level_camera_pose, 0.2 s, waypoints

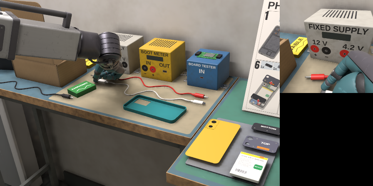R -176 491 1073, -56 79 26, 52 8 85, 0, tips 15 37 122, 16 58 122, 6 36 87, -8 31 78, -18 32 71. Base. Camera 505, -4 46 89, 100 8 0
R456623518444579526552508585000t500500500i500500500m500500500r500500500l500500500 B500500500

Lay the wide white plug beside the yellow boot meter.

R457623518447581526553507585000t498502500i500500499m500500501
